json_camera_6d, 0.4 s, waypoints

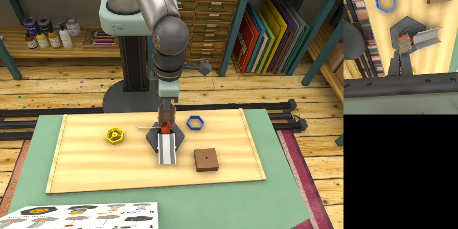R -14 -26 684, -5 62 78, 5 79 -62, 2. Camera 1401, 5 -62 -78
{"arm": {"position": [-0.014, -0.026, 0.684], "rotation": [0.997, -0.007, 0.072, 0.051, 0.786, -0.617], "gripper": 0.002}}

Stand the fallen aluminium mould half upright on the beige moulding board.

{"arm": {"position": [0.049, -0.038, 0.671], "rotation": [0.997, -0.007, 0.072, 0.050, 0.786, -0.616], "gripper": 0.000}}
